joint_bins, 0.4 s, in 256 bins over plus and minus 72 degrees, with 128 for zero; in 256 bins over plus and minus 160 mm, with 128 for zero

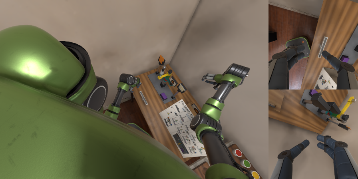R joints 0 35 76 -12 -94 -91, 735 -177 372, 27 47 -84, -14 88 45, 20, tips 0 -19 145, 12 18 146, -12 18 146. L joints 14 -17 120 23 -70 143, 407 265 231, -1 0 -100, 93 -37 -1, 46, tips 0 32 145, 12 -31 146, -12 -31 147. Torso joints 825. Base. Camera 88 44 1029, 35 25 -90, 59 -81 0

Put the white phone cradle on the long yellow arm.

127 128 127 127 128 129 40 128 128 128 128 128 128 128 128 128 129 129 127 129 128 127 94 128 128 128 128 128 128 128 128 128 128 128 127 128
